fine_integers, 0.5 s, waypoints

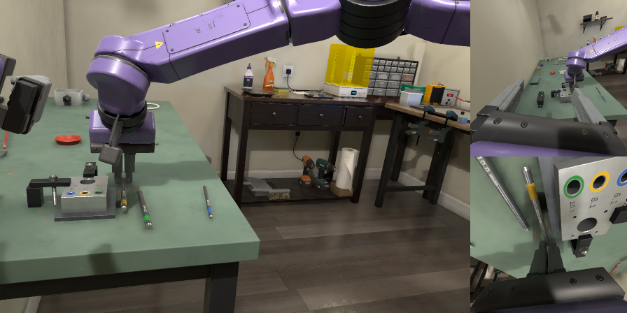R 706 -130 23, 32 -32 -89, 70 71 0, 7. L 560 172 225, 74 -67 -9, -66 -68 -33, 94. Camera 266 307 259, 44 -85 -30, -87 -48 8
70599,-12954,2300,10240,24902,-2493,701,55981,17236,22486,18402,-10957,19114,9400

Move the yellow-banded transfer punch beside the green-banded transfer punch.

70019,-13505,4553,10243,24905,-2480,0,55939,17237,22503,18402,-10962,19115,9400
